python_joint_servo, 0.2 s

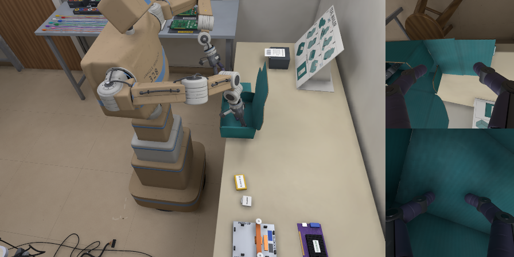R joints 93 -5 -119 61 -56 7 41, 484 -51 818, 17 9 -98, -49 87 0, 43, tips 0 -30 145, 0 30 145. L joints 97 48 -111 133 -51 -32 68, 376 193 887, 43 -30 -85, 17 95 -25, 70, tips 0 44 146, 0 -43 147. Torso joints 484. Base. Camera 471 -892 1822, -17 61 -78, 98 16 -9
right.servo_j([1.617, -0.093, -2.074, 1.061, -0.978, 0.127, 0.719])
right.gripper.move(0.043)
right.move_thumb(0.000, -0.030, 0.145)
right.move_index(0.000, 0.030, 0.145)
left.servo_j([1.689, 0.839, -1.944, 2.328, -0.884, -0.555, 1.195])
left.gripper.move(0.070)
left.move_thumb(0.000, 0.044, 0.146)
left.move_index(0.000, -0.043, 0.147)
torso.move(0.484)
base.move(0.000, 0.000, 0.000)

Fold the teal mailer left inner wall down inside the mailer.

right.servo_j([1.587, -0.097, -2.088, 1.035, -0.956, 0.127, 0.705])
right.gripper.move(0.029)
right.move_thumb(0.000, -0.026, 0.145)
right.move_index(0.000, 0.022, 0.145)
left.servo_j([1.611, 0.945, -1.985, 2.388, -0.852, -0.719, 1.096])
left.gripper.move(0.073)
left.move_index(0.000, -0.044, 0.147)
torso.move(0.483)
